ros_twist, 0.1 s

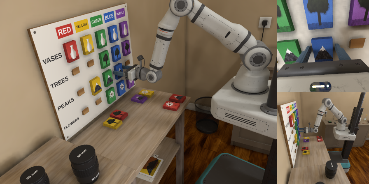R 688 263 964, 98 19 0, 19 -98 0, 72. Camera -200 1028 1436, 62 -63 -47, -74 -66 -9

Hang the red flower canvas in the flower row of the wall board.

twist: {linear: {x: -0.140, y: -0.023, z: 0.001}, angular: {x: -0.14, y: 0.54, z: -0.01}}
gripper: {position: 0.072}
